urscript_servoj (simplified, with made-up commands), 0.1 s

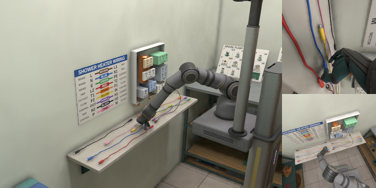R joints -54 61 -18 89 -59 41 83, 500 177 10, 0 -59 -81, 100 0 0, 12, tips 14 22 91, 15 57 92, 5 37 62. Torso joints 590. Base. Camera -471 1410 835, 59 -72 -37, -77 -63 1
servoj([-0.9353, 1.0680, -0.3100, 1.5559, -1.0283, 0.7127, 1.4417])
rq_move(216)
set_thumb([0.014, 0.022, 0.091])
set_index([0.015, 0.057, 0.092])
set_middle([0.005, 0.037, 0.062])
set_torso([0.590])
set_base([0.000, 0.000, 0.0000])

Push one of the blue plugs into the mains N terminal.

servoj([-0.9368, 1.0972, -0.3161, 1.5473, -1.0383, 0.6951, 1.4648])
rq_move(215)
set_index([0.014, 0.057, 0.092])
